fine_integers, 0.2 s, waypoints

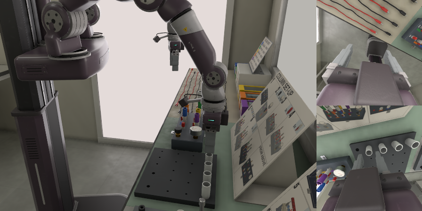R 492 -347 874, 1 0 -100, -28 -96 -1, 38. L 444 219 984, 0 0 -100, 0 -100 0, 94. Base. Camera 294 -1039 1297, 5 92 -38, 100 -6 -1
49169,-34682,87371,-31042,4489,-108,3774,44387,21913,98369,31415,-1,-30,9400,0,0,0

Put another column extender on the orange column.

49117,-34686,86445,-31085,4498,-156,3773,44395,21905,98366,31410,0,-21,9400,5,-1,1
